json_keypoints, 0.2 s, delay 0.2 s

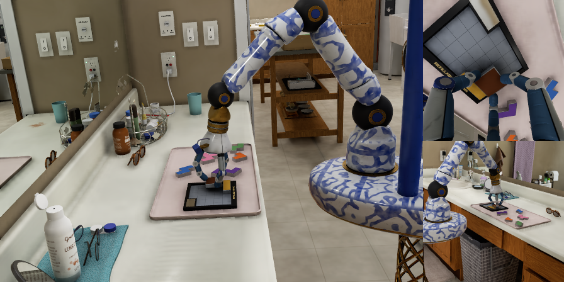R 463 254 42, 15 6 -99, 76 -64 8, 44, tips 0 -34 146, 19 11 144, -29 17 146. Base. Camera -143 1350 591, 45 -83 -33, -89 -46 -7
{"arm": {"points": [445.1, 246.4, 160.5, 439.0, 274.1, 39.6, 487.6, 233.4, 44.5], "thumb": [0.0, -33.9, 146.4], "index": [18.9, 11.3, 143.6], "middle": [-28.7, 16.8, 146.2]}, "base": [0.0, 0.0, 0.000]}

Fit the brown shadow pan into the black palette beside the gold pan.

{"arm": {"points": [445.0, 245.6, 152.8, 444.3, 268.4, 32.5, 481.6, 237.1, 36.2], "thumb": [0.0, -25.3, 144.0], "index": [19.0, 11.7, 143.6], "middle": [-20.7, 5.9, 142.2]}}
